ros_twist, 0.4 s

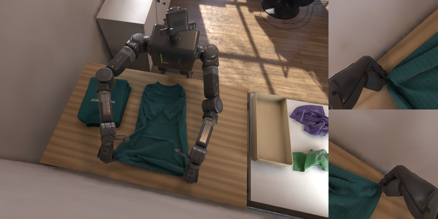R 768 -215 80, 5 -1 -100, 100 -6 5, 0, tips 15 42 125, 22 52 126, 2 49 125, -13 47 121, -28 49 109. L 769 214 28, -1 0 -100, -100 9 1, 0, tips 14 -35 124, 22 -48 125, 2 -47 125, -13 -47 121, -28 -49 109. Base. Camera 834 112 1070, -39 -9 -92, -21 98 -1

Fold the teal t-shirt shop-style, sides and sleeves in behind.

right_twist: {linear: {x: -0.001, y: 0.000, z: 0.001}, angular: {x: 0.00, y: 0.00, z: 0.00}}
right_gripper: {position: 0.000}
right_thumb: {thumb_x: 0.000, thumb_y: 0.000, thumb_z: 0.000}
right_index: {index_x: 0.000, index_y: 0.000, index_z: 0.000}
right_middle: {middle_x: 0.000, middle_y: 0.000, middle_z: 0.000}
right_ring: {ring_x: 0.000, ring_y: 0.000, ring_z: 0.000}
right_little: {little_x: 0.000, little_y: 0.000, little_z: 0.000}
left_twist: {linear: {x: -0.005, y: 0.008, z: 0.062}, angular: {x: 0.00, y: -0.07, z: 0.00}}
left_gripper: {position: 0.000}
left_thumb: {thumb_x: 0.000, thumb_y: 0.000, thumb_z: 0.000}
left_index: {index_x: 0.000, index_y: 0.000, index_z: 0.000}
left_middle: {middle_x: 0.000, middle_y: 0.000, middle_z: 0.000}
left_ring: {ring_x: 0.000, ring_y: 0.000, ring_z: 0.000}
left_little: {little_x: 0.000, little_y: 0.000, little_z: 0.000}
cmd_vel: {linear: {x: 0.000, y: 0.000}, angular: {z: 0.000}}
